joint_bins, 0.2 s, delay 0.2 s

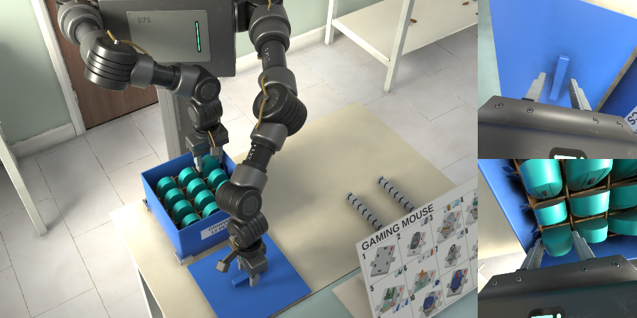R joints 106 -21 -114 103 -58 9 2, 342 98 943, -1 -1 -100, 52 -86 0, 54. L joints 88 8 -127 49 -59 22 -101, 657 205 857, 0 0 -100, -86 -52 1, 46. Torso joints 781. Base. Camera 1386 207 2078, -68 -1 -73, 0 100 -2

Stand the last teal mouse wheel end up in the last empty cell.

127 128 128 127 127 127 127 103 127 127 127 126 128 129 127 106 128 128 128 128
